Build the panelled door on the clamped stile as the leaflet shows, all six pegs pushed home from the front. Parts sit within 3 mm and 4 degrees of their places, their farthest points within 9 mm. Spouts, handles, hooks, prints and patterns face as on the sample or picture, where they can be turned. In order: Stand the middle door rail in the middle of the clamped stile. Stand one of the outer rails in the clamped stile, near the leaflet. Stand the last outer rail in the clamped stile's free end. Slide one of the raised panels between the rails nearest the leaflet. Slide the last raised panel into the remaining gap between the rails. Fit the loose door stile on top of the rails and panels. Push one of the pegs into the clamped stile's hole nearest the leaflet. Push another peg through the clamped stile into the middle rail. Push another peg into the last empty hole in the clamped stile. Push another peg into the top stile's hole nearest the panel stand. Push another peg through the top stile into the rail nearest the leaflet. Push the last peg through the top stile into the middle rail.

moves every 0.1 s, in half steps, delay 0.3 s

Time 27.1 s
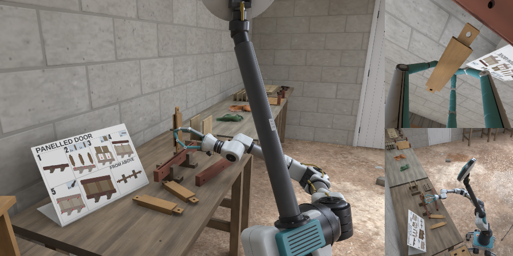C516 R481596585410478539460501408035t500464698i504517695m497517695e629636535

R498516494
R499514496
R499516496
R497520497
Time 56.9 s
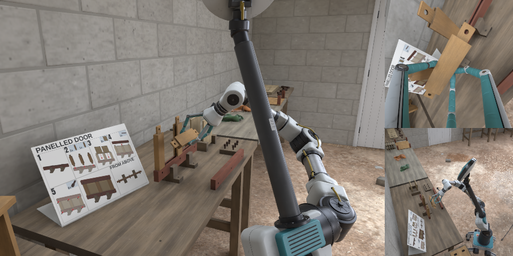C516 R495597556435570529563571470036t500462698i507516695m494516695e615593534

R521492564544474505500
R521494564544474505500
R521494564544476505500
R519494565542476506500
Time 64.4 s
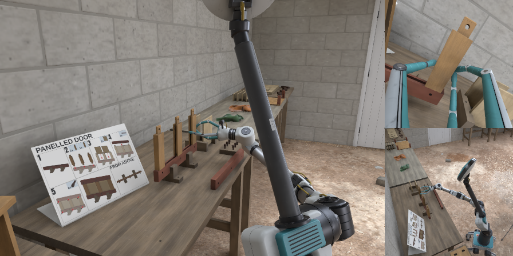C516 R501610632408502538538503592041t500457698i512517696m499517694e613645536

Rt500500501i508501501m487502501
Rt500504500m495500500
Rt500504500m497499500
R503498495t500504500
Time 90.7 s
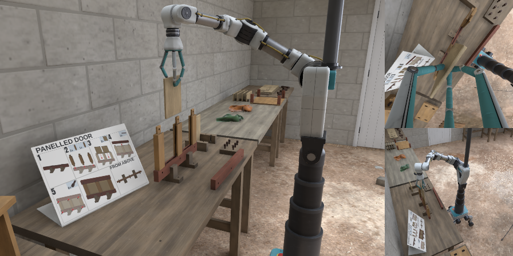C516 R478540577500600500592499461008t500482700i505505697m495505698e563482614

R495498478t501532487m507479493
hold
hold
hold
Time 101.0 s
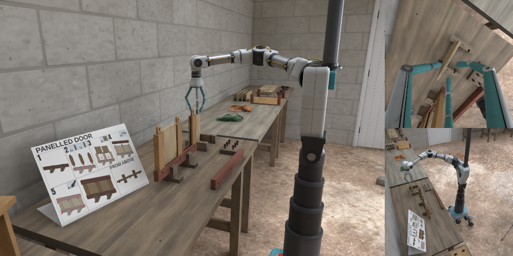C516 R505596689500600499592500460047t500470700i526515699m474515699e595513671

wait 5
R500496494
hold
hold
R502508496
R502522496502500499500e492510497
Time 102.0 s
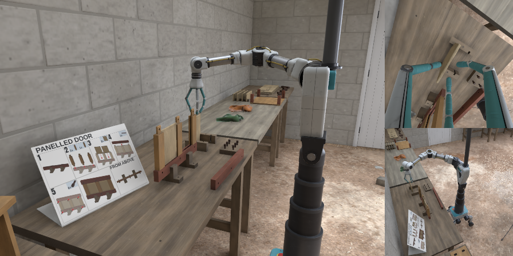C516 R505596689500600500592500460047t500470700i526515699m474515699e595513671

R502540496e489516496
R499552496e486522496
R499558496
R502560496
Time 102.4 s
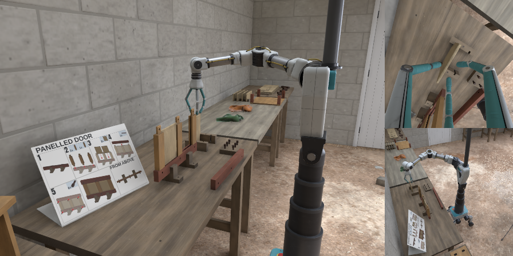C516 R505598689500600500592500460047t500470700i526515699m474515699e595514671

R503552497
R503538497
R502522496
hold
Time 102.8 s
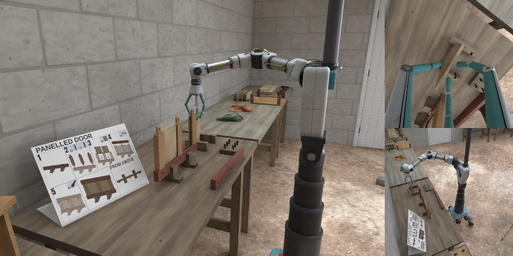C516 R504608689500600500592500460047t500470700i526515699m474515699e594518671

hold
Rt500503500i498499500m502499500
Rt500509500i493496500m507496500
Rt500512500i490494500m510494500
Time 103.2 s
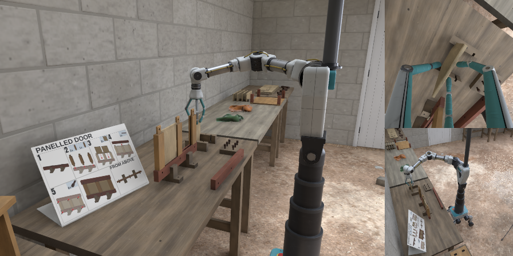C516 R505612689500600500592500460047t500470700i526515699m474515699e593520671

Rt500512500i490494500m510494500
Rt500511500i490494500m510494500
Rt500501500i500500501m504497500
Rt500499499m505496499
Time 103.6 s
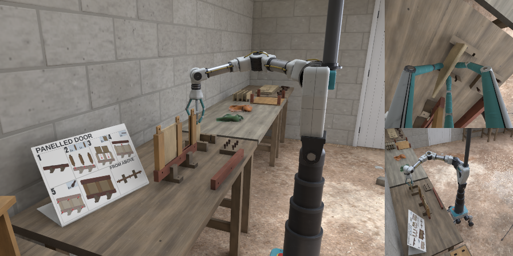C516 R504613689500600500592500460031t500479700i519511699m480511699e593520671

Rt500508498i494495498m506495498
R502498499t500518495i482489493m517489493
Rt500526491i472483487m526484487
Rt500527489i475481487m526481486
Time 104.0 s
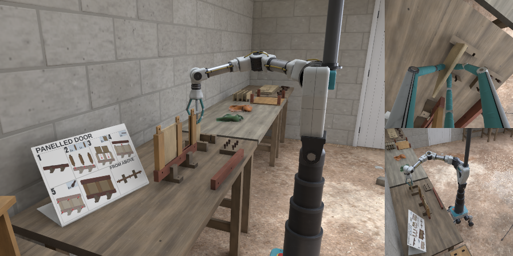C516 R504612689500600500592500460022t500482700i515509700m487509700e593520671

Rt500528489i483481490m518481489
Rt500526490m517480489
Ri484480490m516479489
hold
hold
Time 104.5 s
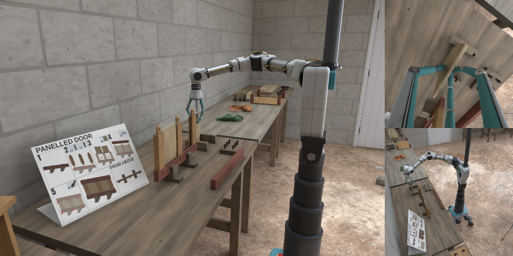C516 R504613689500600500592500460009t500485700i505508698m496508697e593520671

R502482496t500527489i485479490m515478489
R502466496
R502440496i486479491m514478490e499474496
R502418496
R502394496i487479491m513478490
R502378490
R504368483i488479492m512478491e504446489
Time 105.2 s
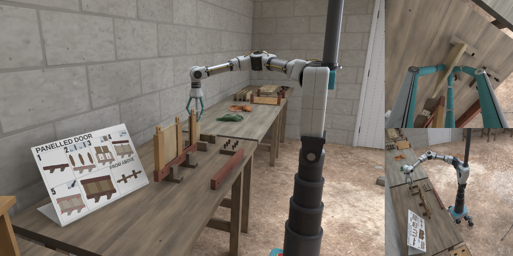C516 R504609689500600500592500460009t500484700i505507698m496507697e594518671

R506366471
R508366454i490479492m511478491
R509368440
R509370431e506442482
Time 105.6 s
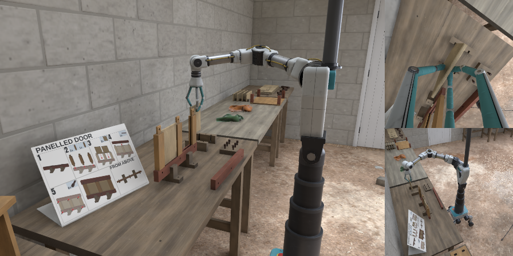C516 R504592688500600500592500460009t500484700i505506697m496506697e595510670

R510372426499498498500t500530488i491479492m510478491e505442478
R508374424e503442473
R509374421i492479493m509477492e496446471
R506380415e497446469
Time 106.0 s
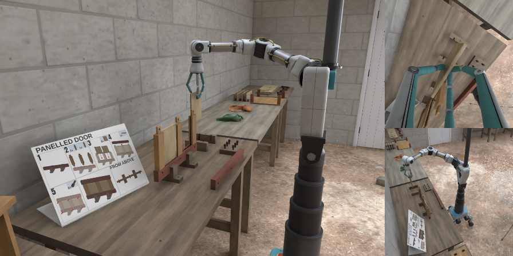C516 R505571681500600500592500460009t500483700i505506698m495506697e598501668

R501390406500500500500i493478493m509478492e490450467
R493410390e482454460
R484430377e473462457
R476456368e465470453
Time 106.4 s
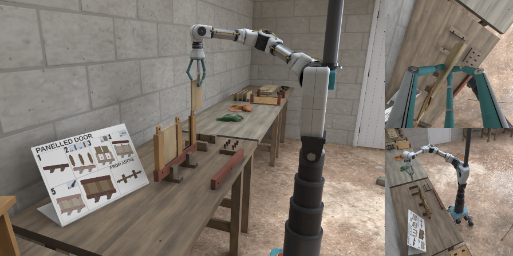C516 R506551669500600500592500461009t500483700i505506698m495506697e598491664

R469478363e458478452
R465492361e451484450
R464500360e449488447
R463504363e447492445
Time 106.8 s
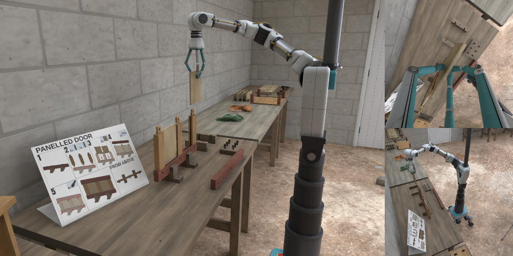C516 R504539650500600500592500461009t500483700i506506698m496506697e594483657

R465504367e448494442
R468502380e453496445
R474502399e460498450
R482502423e470500462
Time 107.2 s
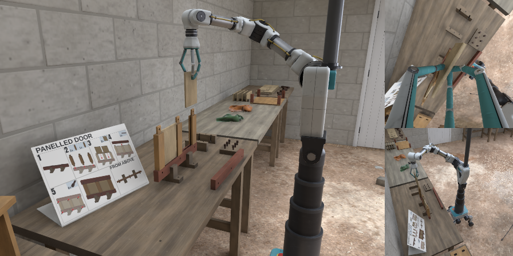C516 R498539628500600500592500461009t500483700i506506698m496506697e586480648

R488500447t500531487i494479493e479500473
R494498468
hold
hold
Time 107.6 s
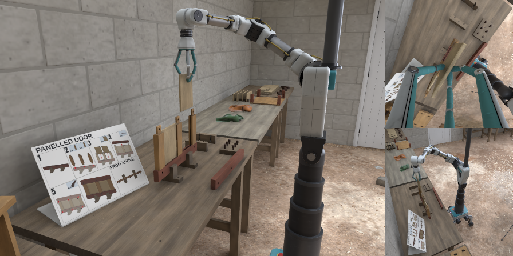C516 R492540610500600500592500461009t500483700i506506698m496506697e578479638

hold
hold
hold
hold
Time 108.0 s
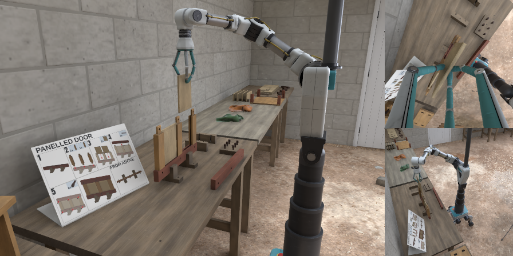C516 R491540608500600500592500461009t500483700i506505698m496506697e578479637

R503502495503502500500
R505506493504502502500
R503514492505502503500
R505518493504502502500
R503524495
R502526496
R500532497
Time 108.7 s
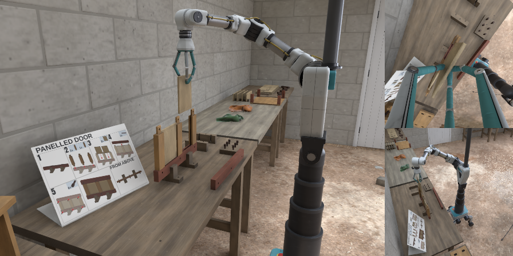C516 R492541607499600502592501460009t500483700i506505698m496506697e578479638

R502534496
R502532496e497512508
R502528496e498510507
R502524496e500508506
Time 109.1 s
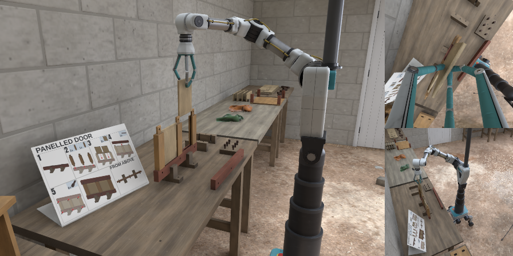C516 R492546607499600502591501459009t500483700i506505698m496506697e578481639

R502520496
R502514496
hold
hold
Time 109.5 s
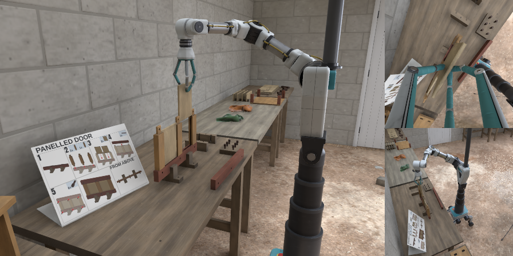C516 R492552607499600502591501459009t500483700i506505698m496506697e577482640

R503496497
hold
hold
R500510497
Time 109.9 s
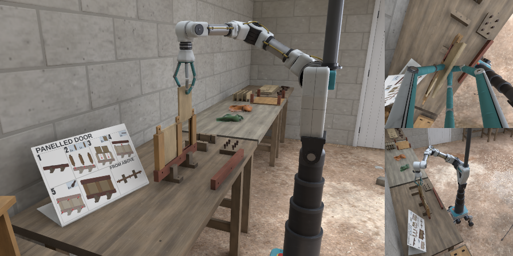C516 R492553607499600502591501459009t500483700i506505698m496506697e577483640

R502528496
R502554496
R500572497e492528515
R500586497e493532517
R502594499e489536515
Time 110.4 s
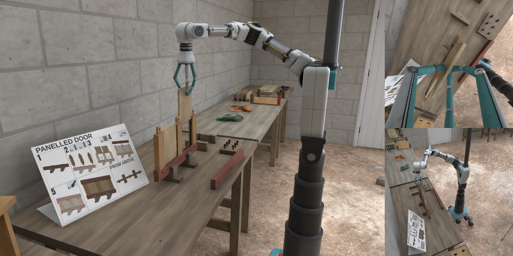C516 R492557607499600502591501459009t500483700i506505698m496506697e577485642

R503598497e487542516
R503598497e486544515
R502592496e486542512
R502582496e487538509
